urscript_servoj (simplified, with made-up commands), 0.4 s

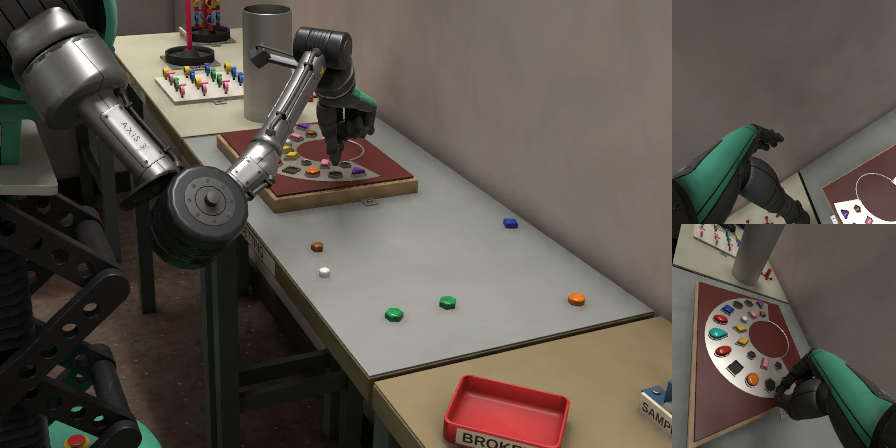R joints 38 39 -30 117 54 -78 -2, 487 -105 73, 2 1 -100, 68 73 2, 0, tips 15 41 124, 17 53 125, 6 44 69, -10 41 62, -21 40 56. L joints 103 29 -56 86 60 -103 45, 587 119 371, 0 0 -100, -100 0 0, 96, tips 15 12 123, 21 -106 124, 4 -106 125, -13 -107 122, -28 -104 102. Torso joints 218. Base. Camera -35 -1288 563, 37 83 -42, 92 -39 3
right: servoj([0.6608, 0.6726, -0.5282, 2.0446, 0.9378, -1.3557, -0.0360])
right: rq_move(255)
right: set_thumb([0.015, 0.041, 0.124])
right: set_index([0.017, 0.053, 0.125])
right: set_middle([0.006, 0.044, 0.069])
right: set_ring([-0.010, 0.041, 0.062])
right: set_little([-0.021, 0.040, 0.056])
left: servoj([1.8048, 0.5127, -0.9781, 1.5005, 1.0506, -1.7911, 0.7807])
left: rq_move(0)
left: set_thumb([0.015, 0.012, 0.123])
left: set_index([0.021, -0.106, 0.124])
left: set_middle([0.004, -0.106, 0.125])
left: set_ring([-0.013, -0.107, 0.122])
left: set_little([-0.028, -0.104, 0.102])
set_torso([0.218])
set_base([0.000, 0.000, 0.0000])

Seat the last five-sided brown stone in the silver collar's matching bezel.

right: servoj([0.5246, 0.8085, -0.4201, 2.1365, 1.0194, -1.3014, -0.0729])
right: rq_move(225)
right: set_thumb([0.015, 0.026, 0.124])
right: set_index([0.015, 0.067, 0.126])
right: set_middle([0.006, 0.044, 0.072])
right: set_ring([-0.010, 0.041, 0.064])
right: set_little([-0.021, 0.040, 0.058])
set_base([0.000, 0.000, 0.0002])
